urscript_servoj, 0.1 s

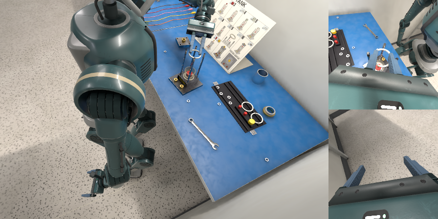R joints 1 24 -114 35 -79 43 -167, -183 -311 478, -82 -1 -57, -1 100 0, 110. L joints 84 73 -77 125 -43 61 -58, 328 128 1091, -14 -81 -57, -98 18 -1, 30. Torso joints 407. Base. Camera 165 -491 1568, 6 55 -84, 100 2 9
servoj([0.0148, 0.4137, -1.9862, 0.6153, -1.3718, 0.7514, -2.9066]) # right
rq_move(0) # right
servoj([1.4625, 1.2769, -1.3512, 2.1888, -0.7574, 1.0593, -1.0123]) # left
rq_move(186) # left
set_torso([0.407])
set_base([0.000, 0.000, 0.0000])

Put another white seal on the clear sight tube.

servoj([1.3566, 1.2802, -1.3989, 2.1901, -0.8189, 0.9927, -1.1042]) # left
rq_move(181) # left
